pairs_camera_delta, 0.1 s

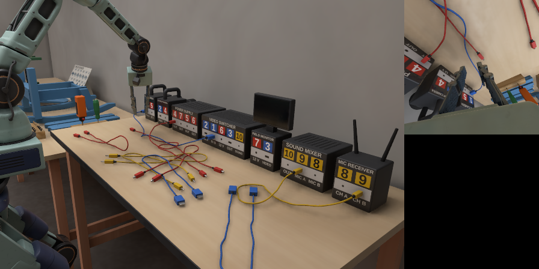R -265 -111 1390, -9 82 56, -96 9 -27, 34. Base. Camera 415, 0 -95 -30

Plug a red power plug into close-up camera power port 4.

position x=-27 y=-1 z=+6 rotation rx=+0.0 ry=-17.3 rz=-4.9 | base forward=+0 left=+0 turn_left=+0.0
